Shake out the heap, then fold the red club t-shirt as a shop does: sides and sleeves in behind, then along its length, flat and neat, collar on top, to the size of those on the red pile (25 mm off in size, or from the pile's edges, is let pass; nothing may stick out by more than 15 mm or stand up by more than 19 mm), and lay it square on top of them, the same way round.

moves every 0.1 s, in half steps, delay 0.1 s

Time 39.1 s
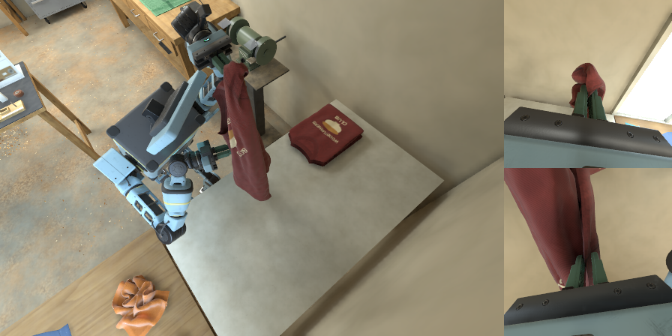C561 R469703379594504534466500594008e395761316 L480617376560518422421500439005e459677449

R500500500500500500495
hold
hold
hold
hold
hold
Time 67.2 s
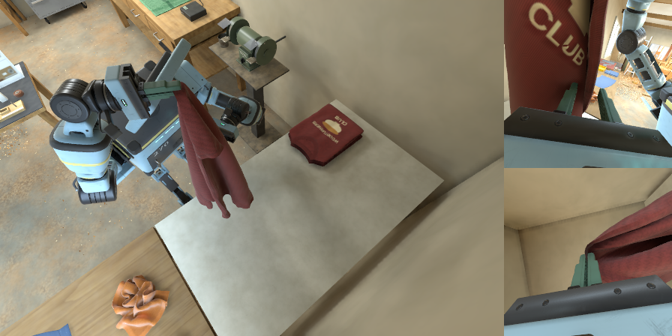C561 R456600351598507519493600498003e373666324 L445695368452507413412500548038e484751462

hold
hold
hold
hold
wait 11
L498500501500498500500
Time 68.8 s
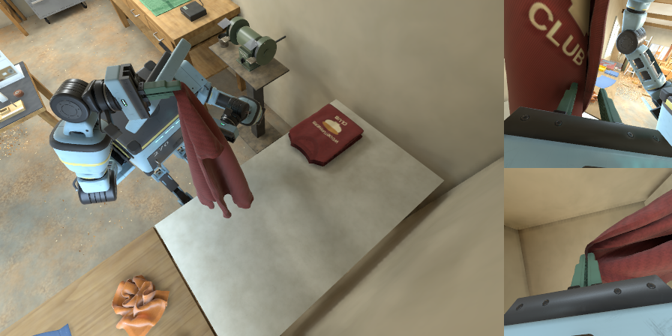C561 R456600351598507519493600498003e373666324 L445695368452507413412500548038e484751462

L495500504500494500497
L491500504500490500500
L489500506500488500500e505492514
L490500507500488500500
L490500507500490500500
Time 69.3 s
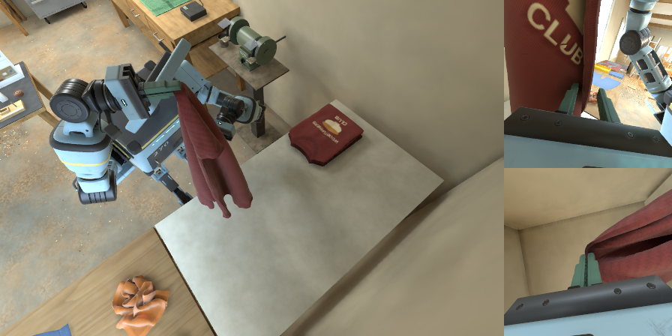C561 R456600351598507519493600498003e373666324 L443694369460507409409500540035e484750464

L492500506500492500500
L495500504500494500500
L497500502500496500500
L498500501
hold
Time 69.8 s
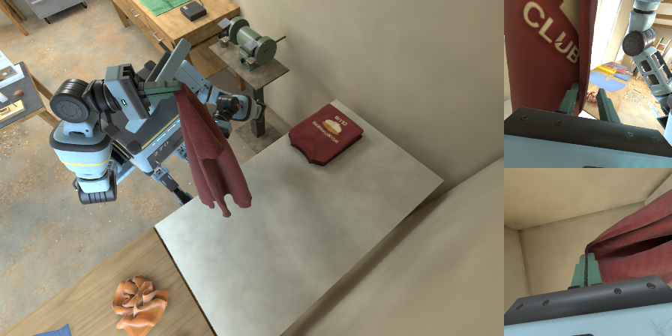C561 R456600351598507519493600498003e373666324 L442694370464507407407500536035e485750465

hold
hold
hold
hold
hold
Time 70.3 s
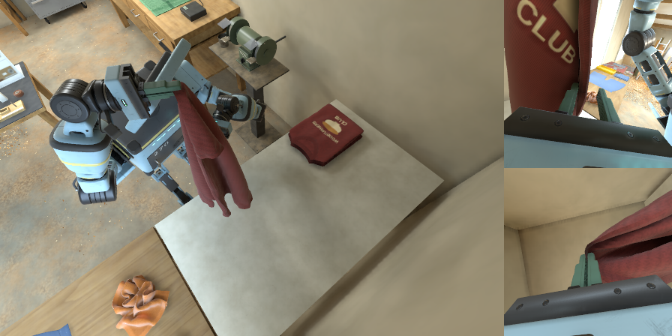C561 R456600351598507519493600498003e373666324 L442694370464507407407500536035e485750465

hold
hold
hold
hold
hold
